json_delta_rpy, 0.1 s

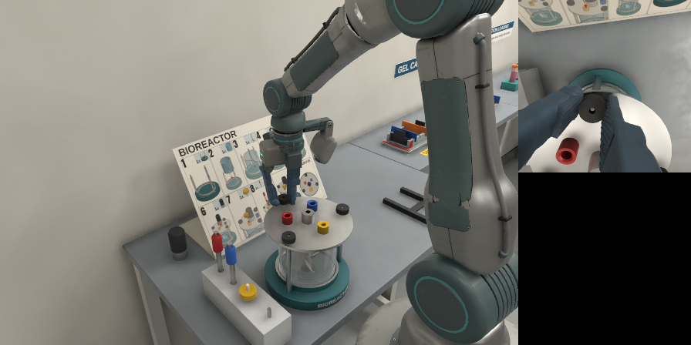R 454 -56 185, 0 -1 -100, -43 -90 1, 26. Base. Camera -100 491 698, 67 -56 -49, -66 -75 -4

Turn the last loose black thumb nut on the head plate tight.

{"arm": {"position": {"x": -1.0, "y": 1.1, "z": -0.1}, "rotation": {"roll": 0.1, "pitch": 0.0, "yaw": -6.2}, "grip": 0.00}}
